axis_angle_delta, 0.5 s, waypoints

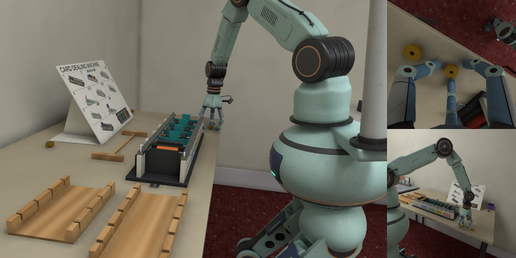R 276 -425 17, 0 0 -100, 1 100 0, 46, tips 0 -31 147, 27 16 147, -27 15 146. Base. Camera 222 853 368, 10 -96 -28, -99 -12 7

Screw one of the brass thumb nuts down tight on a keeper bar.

position: 0.0 0.0 0.0; rotation: -0.86 -0.42 0.28 0.1; gripper: 2.1; thumb: 0.0 1.4 -0.2; index: -1.2 -0.7 -0.2; middle: 1.2 -0.7 -0.2
base: 0.0 0.0 0.0
